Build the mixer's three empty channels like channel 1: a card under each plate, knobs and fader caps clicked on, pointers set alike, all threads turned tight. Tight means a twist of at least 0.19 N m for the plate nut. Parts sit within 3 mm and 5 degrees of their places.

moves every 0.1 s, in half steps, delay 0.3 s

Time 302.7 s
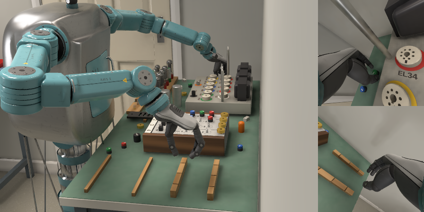C521 R508630499500600500597500477030t515524624i524569626m506569625e420573469 L563657733500600500420500439015t515474624i515432626m507457574e475582725

hold
Lt500498500i500503500
Lt500496500i500505500
Lt500496500i500506500
Lt500496500i501506500
Lt500497500i501506500
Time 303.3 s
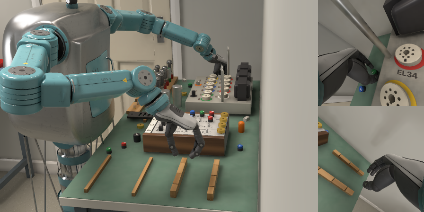C521 R508630499500600500597500477030t515524624i524569626m506569625e420573469 L563658733500600500420500439013t515473624i515434626m507457574e475583725

Lt500497500i501506500
Lt500501500i500502499
Lt500496499i500505498m500499499
Lt501491497i501509496m500500497
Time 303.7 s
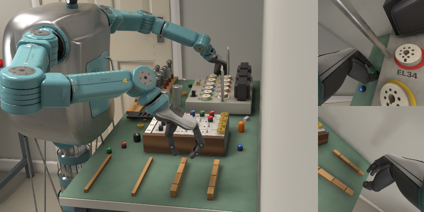C521 R508630499500600500597500477030t515524624i524569626m506569625e420573469 L563658733500600500420500439006t515470624i516440626m507457574e475583725

Lt501487496i502510496
Lt501488497m500500497
Lm500500497
Li501510497m500500497
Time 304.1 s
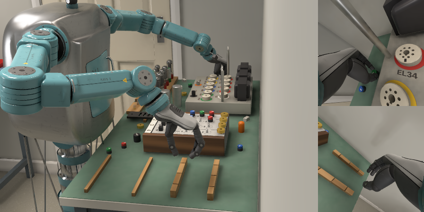C521 R508630499500600500597500477030t515524624i524569626m506569625e420573469 L563658733500600500420500439005t515469624i516442625m507457572e475583725

Lm500500497
Lm500500497
L500496500
L500480500t501490497m500500497
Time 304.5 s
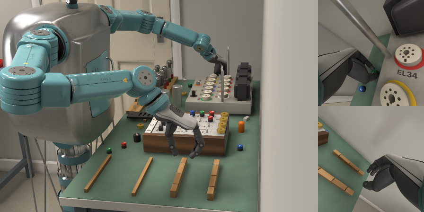C521 R508630499500600500597500477030t515524624i524569626m506569625e420573469 L563658733500600500420500439004t515468624i516442625m507457569e475583725

L500456500
L497430499
L498408494m500499498
L495398489
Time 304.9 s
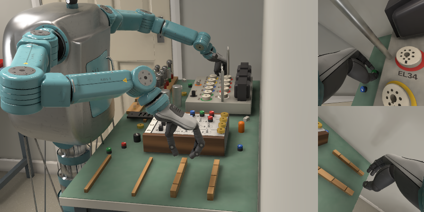C521 R508630499500600500597500477030t515524624i524569626m506569625e420573469 L563655733500600500420500440004t515468624i516442625m507456565e475582725

L493394483
L487396473
L479402461
L471422441500510500500
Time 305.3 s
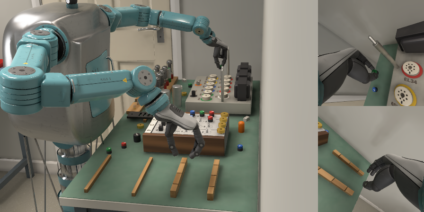C521 R508630499500600500597500477030t515524624i524569626m506569625e420572469 L562636732501600500420500439005t515468624i516442625m507455563e471576729

L463444422500524500500
L455474413501540502500
L452500405499554503500
L452514401499560503500
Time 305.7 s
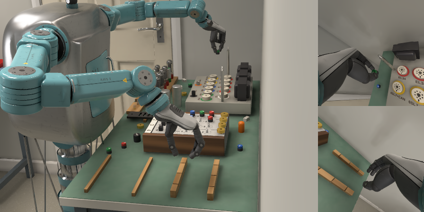C521 R508630499500600500597500477030t515524624i524569626m506569625e420573469 L557617721501600500417501444005t515468624i516442625m507455563e467571731

L454516400498562501500
L456518399498564501500
L458518398498564501500
L461516397498562501500
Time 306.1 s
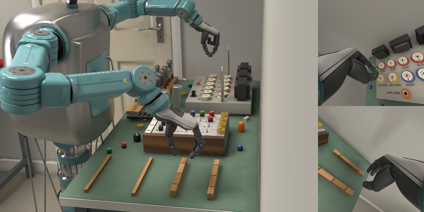C521 R508630499500600500597500477030t515524624i524569626m506569625e420573469 L547616701500600501402500479005t515468624i516442625m507455563e460567734

L463516396498562501500
L467516395498562501500
L469516396498562501500
L471516395498562501500e549522482
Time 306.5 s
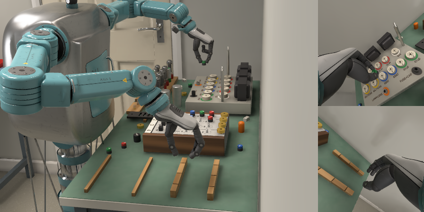C521 R508630499500600500597500477030t515524624i524569626m506569625e420573469 L538619680501600501403500525005t515468624i516442625m507455563e458567734

L475516393498560501500
L479514394500560500500
L481516393500562500500
L488514392500562500500
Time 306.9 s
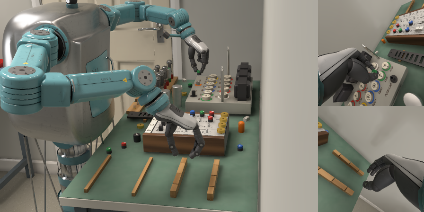C521 R508630499500600500597500477030t515524624i524569626m506569625e420572469 L531623657500600500424500566005t515468624i516442625m507455563e466571731

L489514392498560501500
L494514392498560501500e580528421
L497514393500562500500
L498514392500562500500
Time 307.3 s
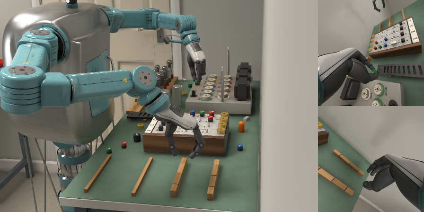C521 R508630499500600500597500477030t515524624i524569626m506569625e420572469 L527626634500600500461500592005t515468624i516442625m507455563e482579721

L498516390500560500500
L498516392499560498500
L498516397499558498500
L500516411499550498500
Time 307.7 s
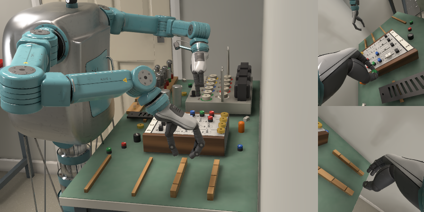C521 R508630499500600500597500477030t515524624i524569626m506569625e420572469 L526629611499600500506500600005t515468624i516442625m507455563e498585702

L500518426499540498500
L499522451499524498500
L499524472e504504468
L500516489
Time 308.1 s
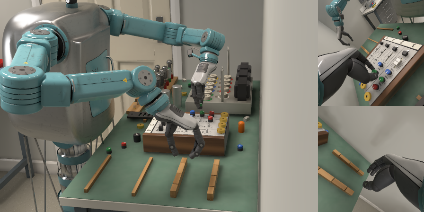C521 R508630499500600500597500477030t515524624i524569626m506569625e420572469 L526632590499600500544500590005t515468624i516442625m507455563e508589676

hold
hold
hold
L498506501500498500500
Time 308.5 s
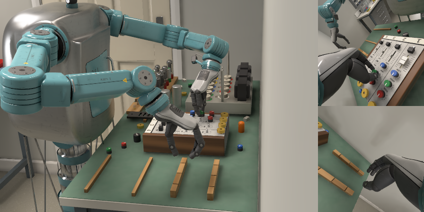C521 R508630499500600500597500477030t515524624i524569626m506569625e420572469 L525636585500600500550500586005t515468624i516442625m507455563e509590667

L498510501
L498510501500498500500
L500510500
L500510500
L500510500
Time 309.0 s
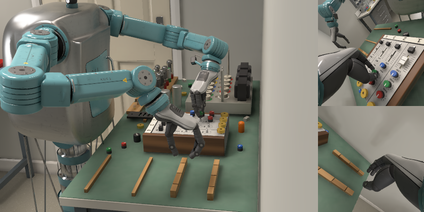C521 R508630499500600500597500477030t515524624i524569626m506569625e420572469 L525637585500600500550500587005t515468624i516442625m507455563e509590668

L500510500
L500510500
L500508500
hold
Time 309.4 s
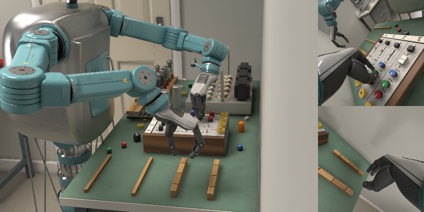C521 R508630499500600500597500477030t515524624i524569626m506569625e420572469 L525639585500600500549500587005t515468624i516442625m507455563e509592668

hold
Lt500495499i501505499
Lt500500501i500501500
Lt500501500i500499500
Lt500502500i500499500
Lt500502499i499498499
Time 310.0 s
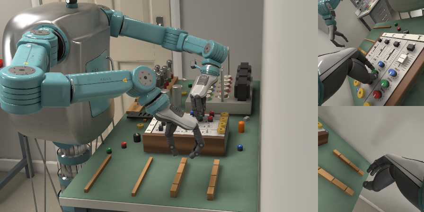C521 R508630499500600500597500477030t515524624i524569626m506569625e420572469 L525641585500600500549500587006t515469624i516441626m507455563e508592668

Lt500503500i499497500
hold
Li500496500m500500502
Lt500499500i500497500m500503504
Lt500499500m500501507
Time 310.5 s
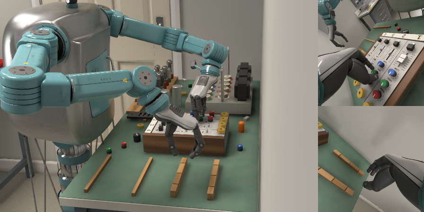C521 R508630499500600500597500477030t515524624i524569626m506569625e420572469 L525641585500600500549500587009t515471624i515439625m507455563e508592668

Lm499500504
Li500499500m499500503
Lm500500502
Lm500500502
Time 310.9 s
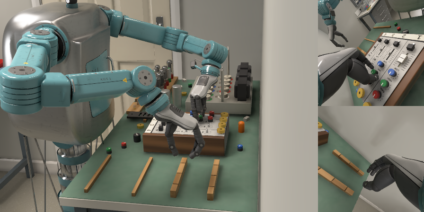C521 R508630499500600500597500477030t515524624i524569626m506569625e420572469 L525641585500600500549500587011t515472624i515435625m507457567e508592668

Lt500501500m500500502
L500490500m500500502
L500472500m500500502
L503466503504500498500m500500502
L508476510513500495500m500499502
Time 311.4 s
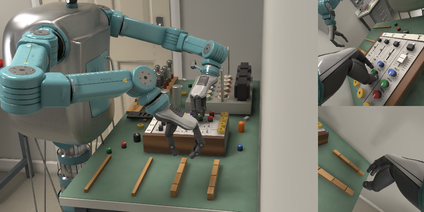C521 R508630499500600500597500477030t515524624i524569626m506569625e420572469 L525641585500600500549500587011t515472624i515434625m506457571e508592668

L512490512520500490500
L514498512521500489500
L510502509516500491500
L504504505
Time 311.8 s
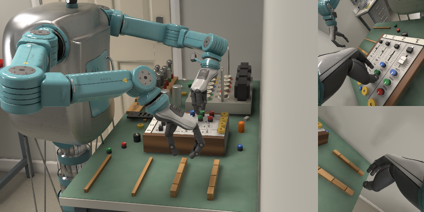C521 R508630499500600500597500477030t515524624i524569626m506569625e420572469 L526635586503600506549493587012t515472624i515434625m506457574e509589667

L501508502
L500510500
L500510500
L500510500
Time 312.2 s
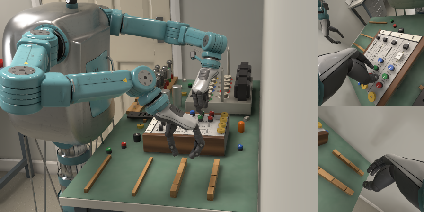C521 R508630499500600500597500477030t515524624i524569626m506569625e420572469 L528636588508599515548483586012t515472624i515434625m507456574e510586665

L500512500
L500516500
L501520502502500499500i499497501
L502524504i499495501
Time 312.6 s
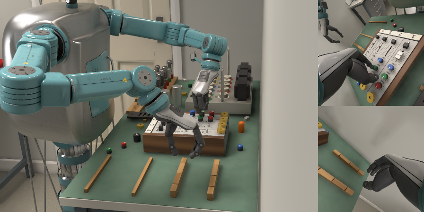C521 R508630499500600500597500477030t515524624i524569626m506569625e420572469 L528637588508599514548484586011t515472624i516436625m507456574e510586665

L502528506
L502532506i498491502
L503534507i498489503
Li497487504
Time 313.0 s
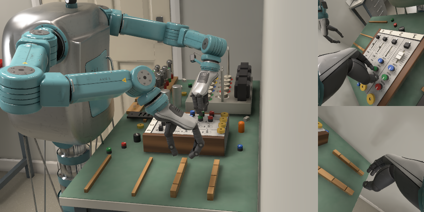C521 R507630499500600500597500477030t515524624i524569626m506569625e420572469 L528638587508599513548484586009t515473624i516440623m507456574e510587665

L504522509i497485505
L504508509i497483505e502492504
L504496509i497482504
L502486506i498484503
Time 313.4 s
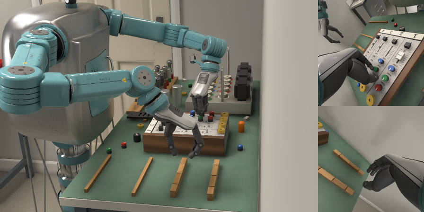C521 R507630499500600500597500477030t515524624i524569626m506569625e420572469 L527638587508599513548485586008t515473624i516442622m507456574e510588664

L500480500i498487501
L500476500i500500499
L500482500i501509498
Li501510498
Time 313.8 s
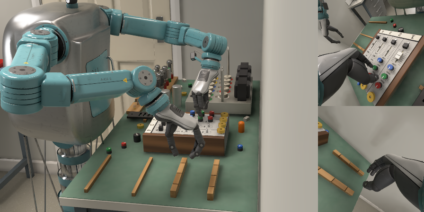C521 R508630499500600500597501477030t515524624i524569626m506569625e420572469 L528636588508599515548483586017t515473624i514425627m507456574e510586665

Li501507499
hold
L500500500
L507494506t500497499i500503499
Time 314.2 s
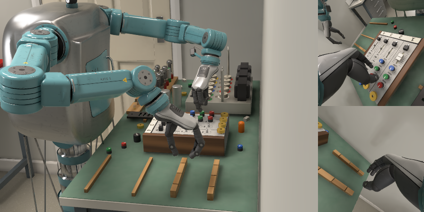C521 R508630499500600500597500477030t515524624i524569626m506569625e420572469 L528633588508599515548483586014t515473624i515432625m507456574e511584665

L519486514t501500500i500500501
L532488524497488497500t500501500i500499500
L542498534492470490500i500499500
L553510543488454486500
L556516546489446483500
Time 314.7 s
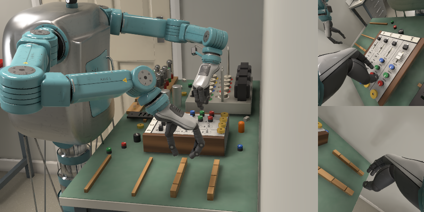C521 R508630499500600500597500477030t515524624i524569626m506569625e420572469 L530632589509599515548483586011t515471624i515435625m507456574e511583666

L558520545490442480500
L555524544491442478500e482504560
L555524544493442477500
L557524543494442476500
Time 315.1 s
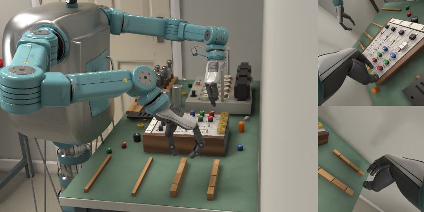C521 R508630499500600500597500477030t515524624i524569626m506569625e420572469 L541633598514598511519486597013t515473624i515434625m507456574e509584678

L556526541499442477500
L556528540501442476500
L556532540505442476500
L552536537506444478500
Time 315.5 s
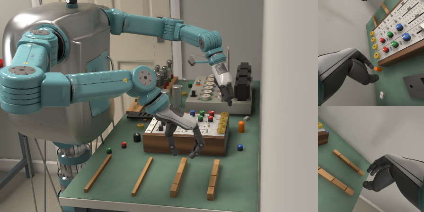C521 R508630499500600500597500477030t515524624i524569626m506569625e420572469 L553638607525596514474493596013t515473624i515434625m507456574e505586688

L546538533506456482500
L539542527504474490500
L527544519504488494500
L513540510
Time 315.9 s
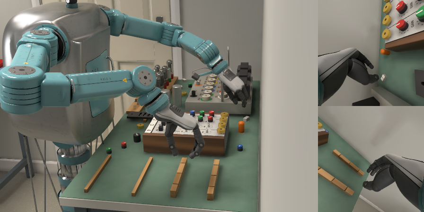C521 R508630499500600500597500477030t515524624i524569626m506569625e420572469 L565644616531591528436498577013t515473624i515434625m507456574e504592687

L503528503
hold
hold
hold
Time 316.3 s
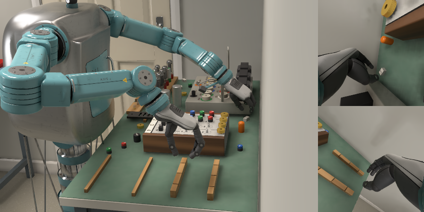C521 R508630499500600500597500477030t515524624i524569626m506569625e420572469 L572653620532588534427500568013t515473624i515434625m507456574e503597683

L501512502
L502522504
L501526502
L500522500
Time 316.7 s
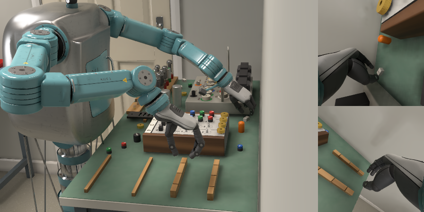C521 R508630499500600500597500477030t515524624i524569626m506569625e420572469 L572654621532588534427500569013t515473624i515434625m507456574e503597683

L500514500500502500500
L500504500
hold
hold
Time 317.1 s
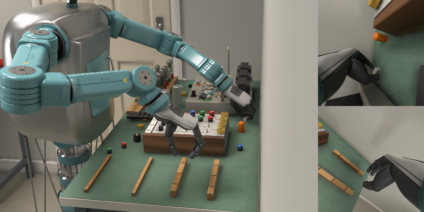C521 R508630499500600500597500477030t515524624i524569626m506569625e420572469 L572659621532588534427500569013t515473624i515434625m507456574e502599682

Lt500496500i500504500
hold
Lt500496500i500504500
Lt500496500i500504500
Li501504500
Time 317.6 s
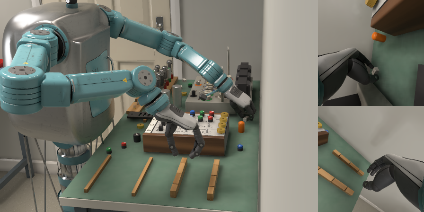C521 R508630499500600500597500477030t515524624i524569626m506569625e420572469 L572660621533588534428500569012t515473624i515435625m507456574e502600682

Lt500497500i501504500
Lt500496500i501505500
Lt500498499i500503499
Lt501493497i501507497m500500497
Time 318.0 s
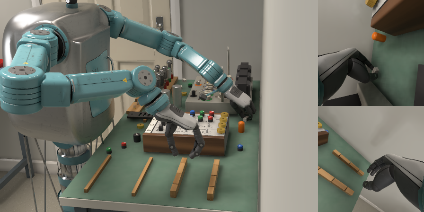C521 R508630499500600500597500477030t515524624i524569626m506569625e420572469 L572660621533588534428500569005t515468624i516440625m507456574e502600682

Lt501488496i501511495
Li502511496m500500497
Lm500500497
Lm500500497
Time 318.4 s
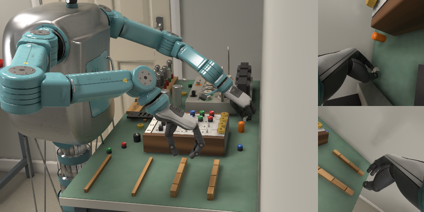C521 R508630499500600500597500477030t515524624i524569626m506569625e420572469 L572660621533588534428500569003t515467624i516442625m507456574e502600682

Lm500500497
Lm500500497
L500490500
L500470500m500500497
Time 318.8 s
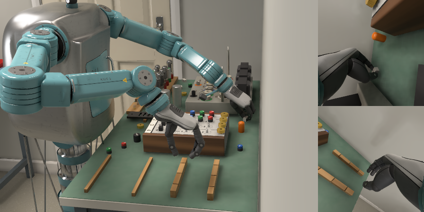C521 R508630499500600500597500477030t515524624i524569626m506569625e420572469 L572660621533588534428500569002t515466624i516442625m507456570e502600682

L494446496e509472511
L482428492m500500497e511464515
L464422482500504500500
L444428474501514502500
